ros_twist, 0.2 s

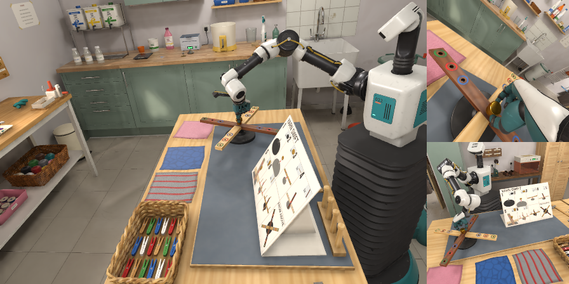R 414 -522 121, -1 1 -100, -69 -72 0, 15, tips 14 26 124, 16 68 125, 6 43 72, -10 40 64, -21 39 57. Base. Camera 1118 564 770, -38 -77 -51, -86 50 -10

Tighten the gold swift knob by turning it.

twist: {linear: {x: -0.001, y: -0.001, z: -0.002}, angular: {x: -0.05, y: 0.01, z: -2.08}}
gripper: {position: 0.000}
thumb: {thumb_x: 0.001, thumb_y: 0.017, thumb_z: -0.005}
index: {index_x: -0.001, index_y: -0.009, index_z: -0.005}
middle: {middle_x: 0.000, middle_y: 0.002, middle_z: -0.009}
ring: {ring_x: 0.000, ring_y: 0.000, ring_z: -0.013}
little: {little_x: 0.003, little_y: 0.003, little_z: -0.007}
cmd_vel: {linear: {x: 0.000, y: 0.000}, angular: {z: 0.00}}
